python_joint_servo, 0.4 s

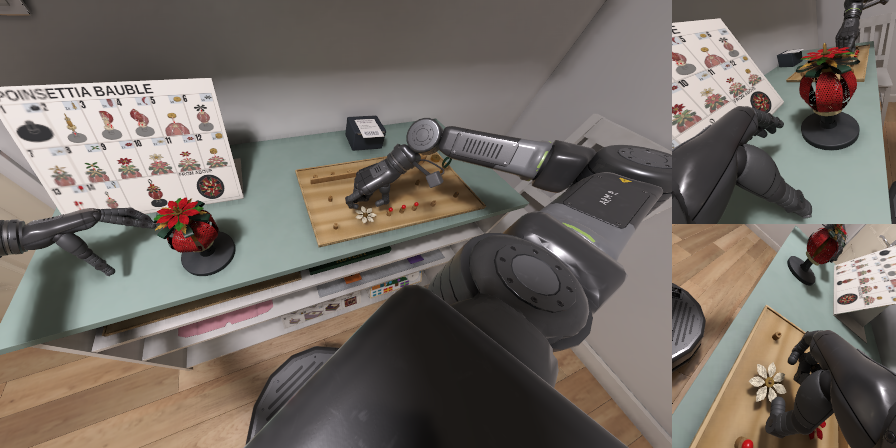R joints 94 103 -100 115 117 -57 -61, 319 -410 848, 1 -1 -100, 49 87 0, 30, tips 16 16 107, 16 78 108, 6 44 74, -10 40 66, -22 39 60. L joints 67 21 -43 51 106 -86 -48, 562 84 861, -36 -39 -85, -31 91 -29, 96, tips 15 12 123, 21 -106 124, 4 -106 125, -13 -107 122, -28 -104 102. Torso joints 228. Base. Head -43 49. Camera 99 -55 1306, 40 -44 -80, -67 -74 7
right.servo_j([1.647, 1.802, -1.744, 2.002, 2.048, -0.999, -1.063])
right.gripper.move(0.030)
right.move_thumb(0.016, 0.016, 0.107)
right.move_index(0.016, 0.078, 0.108)
right.move_middle(0.006, 0.044, 0.074)
right.move_ring(-0.010, 0.040, 0.066)
right.move_little(-0.022, 0.039, 0.060)
left.servo_j([1.172, 0.364, -0.752, 0.886, 1.848, -1.502, -0.842])
left.gripper.move(0.096)
left.move_thumb(0.015, 0.012, 0.123)
left.move_index(0.021, -0.106, 0.124)
left.move_middle(0.004, -0.106, 0.125)
left.move_ring(-0.013, -0.107, 0.122)
left.move_little(-0.028, -0.104, 0.102)
torso.move(0.228)
base.move(0.000, 0.000, 0.000)
head.move(-0.742, 0.855)

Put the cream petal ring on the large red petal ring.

right.servo_j([1.635, 1.798, -1.760, 1.995, 2.051, -0.977, -1.082])
right.move_middle(0.006, 0.044, 0.073)
right.move_little(-0.021, 0.039, 0.060)
